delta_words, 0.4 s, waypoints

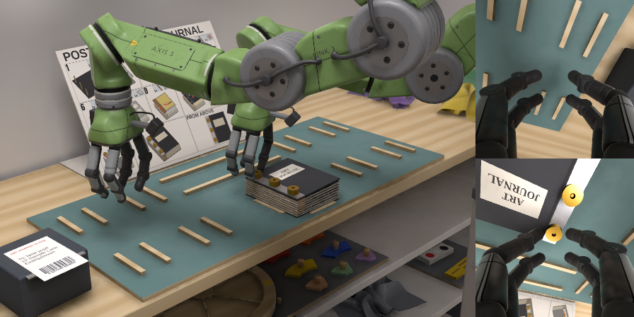R 10 557 1303, -11 99 5, -40 0 -91, 28, tips 19 -22 147, 18 22 147, -18 21 146, -18 -22 146. L -210 517 1132, 0 100 0, -48 0 -88, 32, tips 18 24 147, 18 -24 146, -18 -24 147, -18 24 146. Base. Camera 626, -1 38 92, 100 2 0

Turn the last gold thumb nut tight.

R down 4 tipaway 0 close 16t500507500i500492500m500493500r500511500 L right 0 tipaway 0t500499500i500499501m500500500r500499500 B500500500
